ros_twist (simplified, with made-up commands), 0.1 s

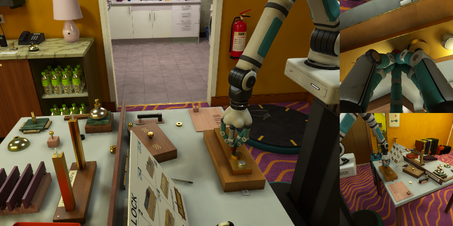R 488 212 97, 0 -1 -100, 95 31 0, 6, tips 0 -11 146, 10 -3 146, 6 9 146, -6 9 146, -10 -3 145. Base. Camera 808 1014 662, -9 -88 -47, -99 11 -1

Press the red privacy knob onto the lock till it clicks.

twist: {linear: {x: -0.004, y: -0.003, z: -0.027}, angular: {x: 0.00, y: 0.00, z: 0.00}}
gripper: {position: 0.008}
thumb: {thumb_x: 0.000, thumb_y: 0.000, thumb_z: 0.000}
index: {index_x: 0.000, index_y: 0.000, index_z: 0.000}
middle: {middle_x: 0.000, middle_y: 0.000, middle_z: 0.000}
ring: {ring_x: 0.000, ring_y: 0.000, ring_z: 0.000}
little: {little_x: 0.000, little_y: 0.000, little_z: 0.000}
cmd_vel: {linear: {x: 0.000, y: 0.000}, angular: {z: 0.00}}
